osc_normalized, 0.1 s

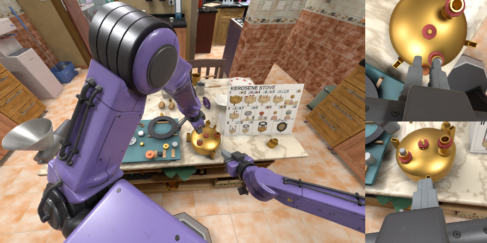R 451 25 163, 53 63 -57, 77 -64 0, 0. L 510 180 166, 25 -17 -95, -57 -82 0, 15. Base. Head 31 49. Camera 117 40 702, 56 34 -75, 51 -86 0

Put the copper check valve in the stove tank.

[0.000, 0.000, 0.000, 0.000, 0.000, 0.000, 1.00, 0.072, -0.107, -0.006, 0.000, 0.000, 0.000, 0.79, 0.000, 0.000, 0.000, 0.000, 0.000]
